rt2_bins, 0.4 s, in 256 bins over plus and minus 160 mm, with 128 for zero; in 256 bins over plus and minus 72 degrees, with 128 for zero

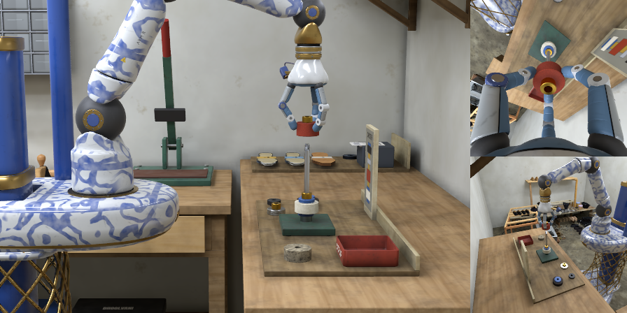R 530 18 260, 0 0 -100, 100 4 0, 46, tips 0 -31 146, 27 16 146, -27 15 146. Base. Camera 338 -1628 457, 2 99 -16, 100 -2 0

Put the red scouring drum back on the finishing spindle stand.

0 128 128 120 128 128 128 199 128 128 128 128 128 128 128 128 128 128 128 128
